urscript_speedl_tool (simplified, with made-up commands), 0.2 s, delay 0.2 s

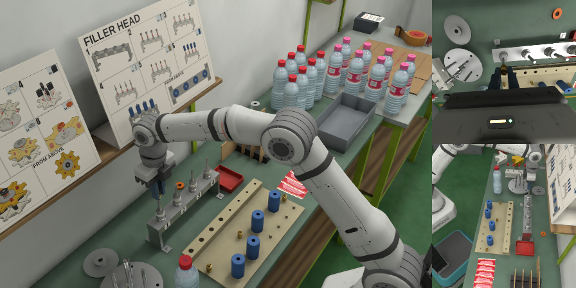R -171 874 867, 0 100 0, 60 0 80, 14. Base. Camera 1084, -1 63 78, 100 1 0

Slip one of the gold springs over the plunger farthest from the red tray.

speedl(in_tool([0.001, -0.001, 0.070, 0.00, 0.00, 0.00]), a=5)
rq_move(254)
set_base([0.000, 0.000, 0.00])
